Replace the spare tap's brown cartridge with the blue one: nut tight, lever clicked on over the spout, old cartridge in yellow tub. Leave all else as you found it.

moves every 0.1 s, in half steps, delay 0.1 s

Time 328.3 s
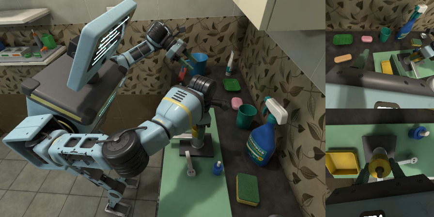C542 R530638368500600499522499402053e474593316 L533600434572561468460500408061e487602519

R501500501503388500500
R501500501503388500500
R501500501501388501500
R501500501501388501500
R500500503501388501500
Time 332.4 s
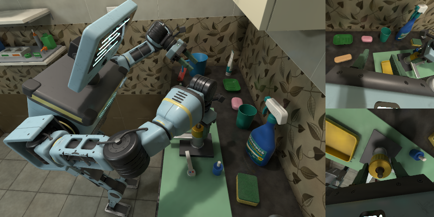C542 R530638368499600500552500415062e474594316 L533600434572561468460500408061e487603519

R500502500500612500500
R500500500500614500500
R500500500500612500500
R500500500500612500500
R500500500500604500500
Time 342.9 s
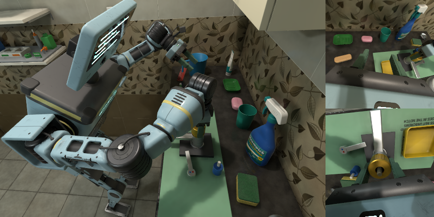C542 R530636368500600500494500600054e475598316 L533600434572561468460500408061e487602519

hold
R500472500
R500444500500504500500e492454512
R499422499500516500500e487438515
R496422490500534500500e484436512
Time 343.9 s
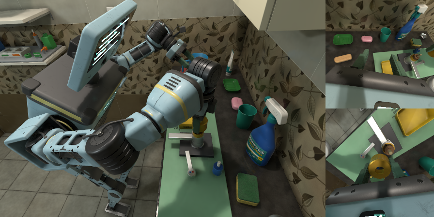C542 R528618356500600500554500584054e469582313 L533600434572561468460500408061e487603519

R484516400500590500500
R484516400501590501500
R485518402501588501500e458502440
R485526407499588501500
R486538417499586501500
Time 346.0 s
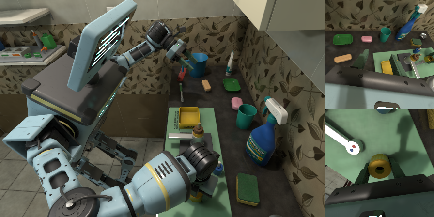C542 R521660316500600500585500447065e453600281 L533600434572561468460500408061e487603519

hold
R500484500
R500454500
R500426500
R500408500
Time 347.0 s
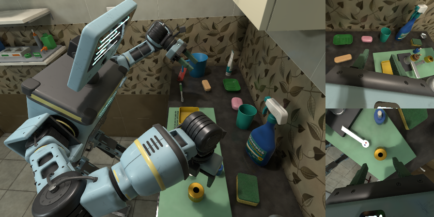C542 R521629318503600501578498438071e451587284 L533600434572561468460500408061e487603519

R505474567508540465500
R504488575510536461500
R506490577514534459500
R506492577520534460500e487490495
R504490578526534460500e492488500
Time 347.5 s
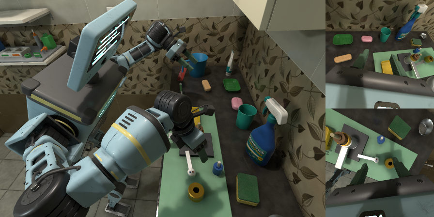C542 R523622335535594502549484414071e447583283 L533600434572561468460500408061e487603519

R503490577527530461500e498492504
R504488578530528461500e507496507
R503488577530522464500e512500510
R502488572527512467500e517504512
R500492562519504471500e517504512
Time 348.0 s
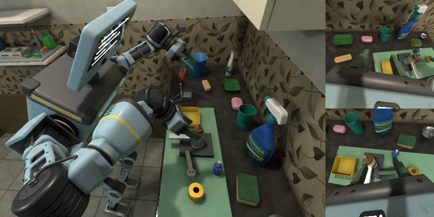C542 R524618356568573510520495402071e448581285 L533600434572561468460500408061e487603519

R501492545509498478500
R500496527503496486500
hold
hold
hold
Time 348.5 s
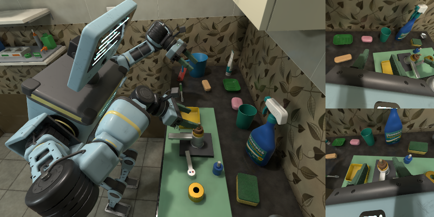C542 R524617367579559516519500402071e451581287 L533600434572561468460500408061e487603519

hold
R515516502500500500476
R530532505
R534542507
R531538507499500499500
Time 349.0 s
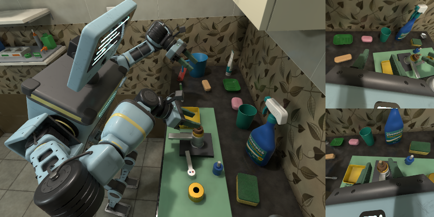C542 R528621368579559516519500402047e453584288 L533600434572561468460500408061e487603519

R521532505
R515522502e511508509
R508512500e504500504
hold
hold
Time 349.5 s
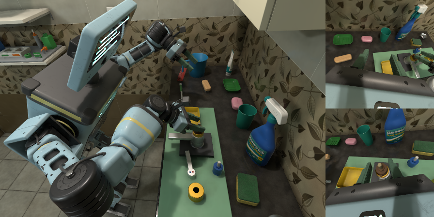C542 R532627369580559516519500402047e457587290 L533600434572561468460500408061e487603519

hold
R500500500500500500460
R500500500500500500460
R500500500500500500460
hold
hold
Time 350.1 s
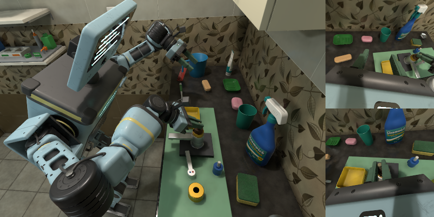C542 R532627369580559516519500402010e457587290 L533600434572561468460500408061e487603519

hold
R500492500
R500480500
R500462500
R500446503
R498444510500498500500
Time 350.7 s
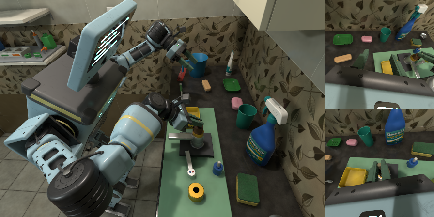C542 R532623369580559516519500402010e456586290 L533600434572561468460500408061e487603519

R496454523500496500500e497472514
R496474542500492500500e508476526
R493494569500486500500e523488536
R491510590500482500500e535498547
R491516602500480500500e540502558
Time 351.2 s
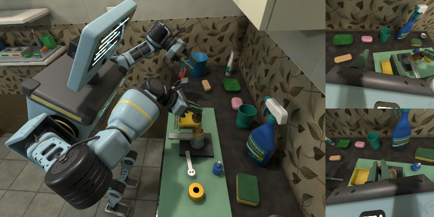C542 R531614380578559522527500404010e460580299 L533599434572561468460500408061e487603519

R491522602500480500500e537504558
R488528596501480499500e535510555
R490540575501484499500
R494556549500488500500
R498560527
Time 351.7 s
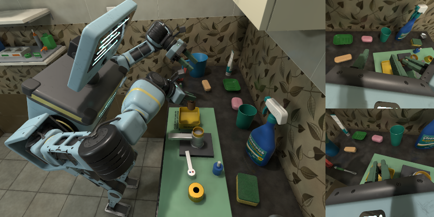C542 R528621403574559534542500409010e467582310 L533600434572561468460500408061e487603519

R498550510
R499532501
Re501504499
R500502500
hold
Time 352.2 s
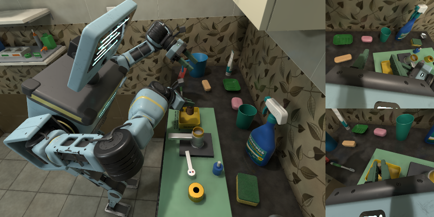C542 R528632407573559536544500410010e471588312 L533600434572561468460500408061e487603519

hold
R500526497
R499550496
R499556496e509530497
R500546497
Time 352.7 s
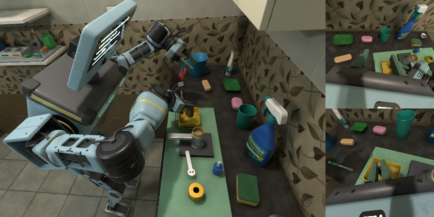C542 R528639406573559536544500410010e472593312 L533600434572561468460500408061e487603519

R500532500
R499524501
R500512500
hold
hold
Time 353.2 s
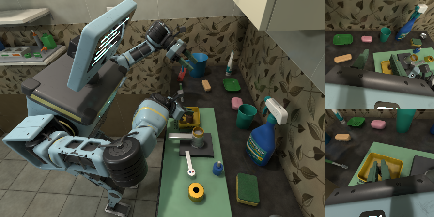C542 R528645406573558536544500410010e473597312 L533600434572561468460500408061e487603519

R500500500500500500500
hold
hold
hold
R500500500500500500536
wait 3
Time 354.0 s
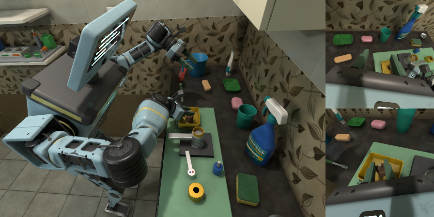C542 R528645406573558536544500410038e473597312 L533600434572561468460500408061e487603519

hold
hold
R500490500
R496466498
R493440493500502503500
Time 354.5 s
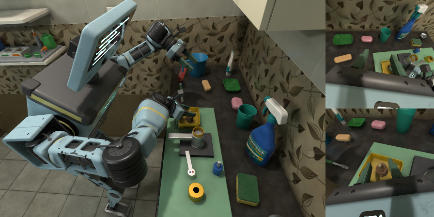C542 R528642406573558536544500410046e473595312 L533600434572561468460500408061e487603519

R493422487500504503500e479444492
R497418479500510500500e476442492
R504440466501518501500e481460491
R510466455501524504500e485474490
R518486443500530506500
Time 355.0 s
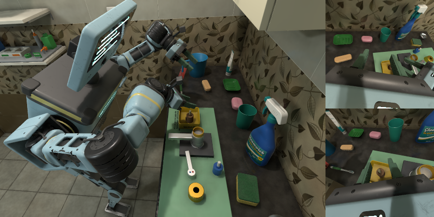C542 R528625399576560527533502406046e468583309 L533600434572561468460500408061e487603519

R519496436500534506500
R519500436501536504500
R519502436501536504500
R519502436500536506500e494492497
R518502434500536506500e493490495
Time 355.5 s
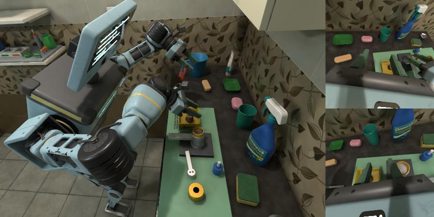C542 R533625381577563502500503400046e466582307 L533600434572561468460500408061e487603519

R517500436501536504500e496492498
R517500436501536504500
R517500436500536506500
R517502436500536506500
R517502436500536503500
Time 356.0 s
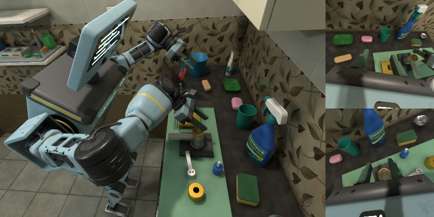C542 R538625364571567478467503406046e465581306 L533600434572561468460500408061e487603519

R514502435501536504500
R514500435500536506500
R514502438500536506500
R512506442501536504500e504498510
R510512449501534504500
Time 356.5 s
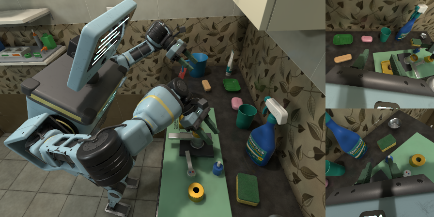C542 R541626347556570457438502422046e466582307 L533600434572561468460500408061e487603519

R507524463501532504500
R502534479500528503500
R499534490500522503500
R499524496500514503500
R499512499
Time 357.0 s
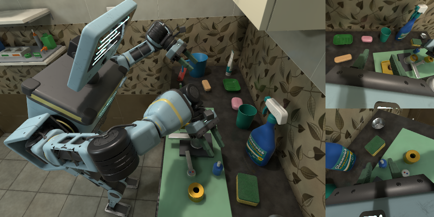C542 R542633341543572446422500438046e469585311 L533600434572561468460500408061e487603519

hold
hold
R506520492500504500500
R512540483500506500500
R515550481500504500500
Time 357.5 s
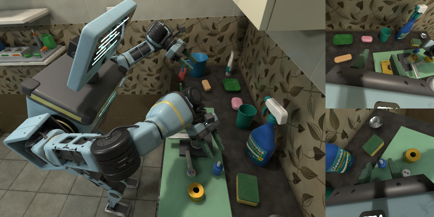C542 R543636340541572445420500440046e470587311 L533600434572561468460500408061e487603519

R515546481499504499500
R512536483
R509526489500500500500
R503512494
R500504497
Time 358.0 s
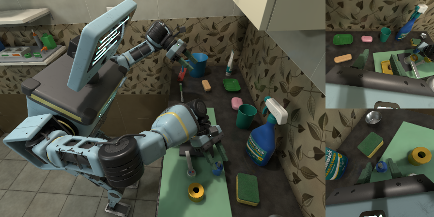C542 R546646335540572444419500442046e472593311 L533600434572561468460500408061e487603519

hold
hold
R500500500500500500460
R500500500500500500460
R500500500500500500463
hold
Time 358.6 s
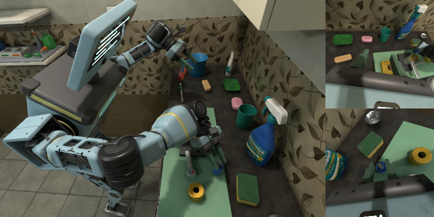C542 R546646335540572444419500442023e472593310 L533600434572561468460500408061e487603519

hold
hold
R500484500
R500458500500498500500
R501442501500492500500
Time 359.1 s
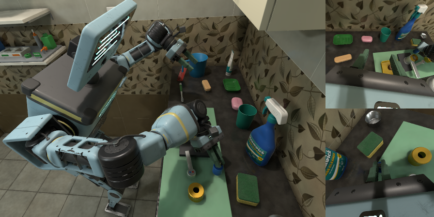C542 R546645335540572444419500442010e472593310 L533600434572561468460500408061e487603519

R503444503500484500500
R503450503500474500500
R504450504501468499500e473468471
R504448504501466499500
R503448506500466500500
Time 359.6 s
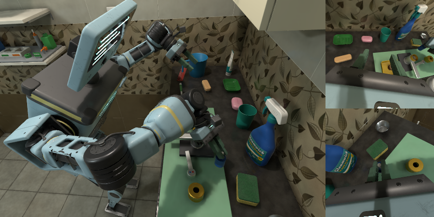C542 R547630336552572454433500426010e465584304 L533600434572561468460500408061e487603519

R503450506500466500500
R503452509500464500500
R501456510500464500500
R497468517501464499500
R493478522501464499500
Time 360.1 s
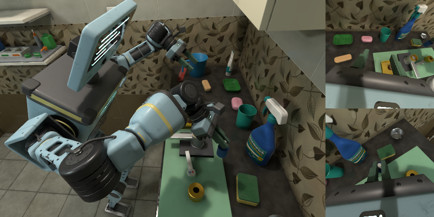C542 R547617338564572473460500408010e459581296 L533600434572561468460500408061e487603519

R490488528500464500500
R488496531500464500500
R486498535500462500500
R486498535500462500500e487508480
R485500533501462499500e485504481
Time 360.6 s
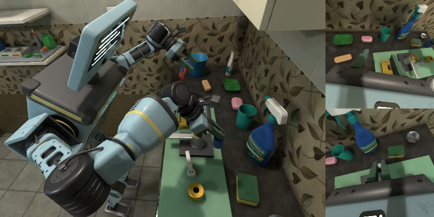C542 R544615346569572496494500400010e455583290 L533600434572561468460500408061e487603519

R485500533501462499500e488510481
R485498533500462500500
R483498535500462500500
R482498533500462500500
R483498532500464500500
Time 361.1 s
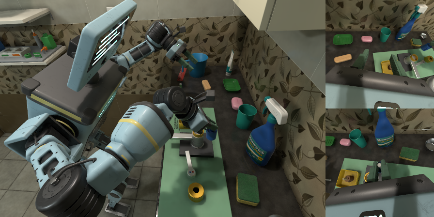C542 R540614355568571518526500403010e453586287 L533600434572561468460500408061e487603519

R482498533500462500500
R482498533500462500500
R482498533501462499500
R480498532501464499500
R483498529500466500500e508512503
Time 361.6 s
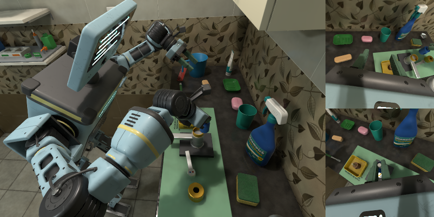C542 R535614365556571542560500420010e454592285 L533600434572561468460500408061e487603519

R485502525500470500500e507506505
R488512519500478500500e507514502
R492524512500486500500e503516497
R497530506500492500500e503516497
R499526501
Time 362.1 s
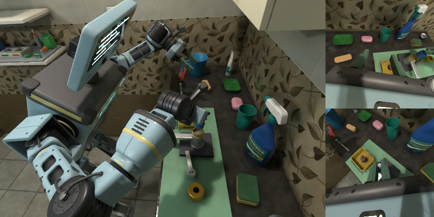C542 R532617370546571553576500435010e455595285 L533600434572561468460500408061e487603519

hold
hold
hold
R499502499
R499506499
R500510500
